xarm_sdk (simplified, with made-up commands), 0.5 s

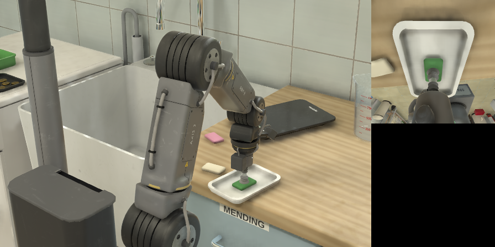R 436 70 11, 0 0 -100, 10 -99 0, 40. Camera -656 -692 789, 68 60 -42, 65 -76 -2
arm.set_servo_cartesian([435.5, 70.0, 11.0, -179.9, 0.2, 5.8])
arm.set_gripper_position(850)

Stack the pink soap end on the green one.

arm.set_servo_cartesian([466.5, 111.5, 50.6, -179.9, 0.1, 21.6])
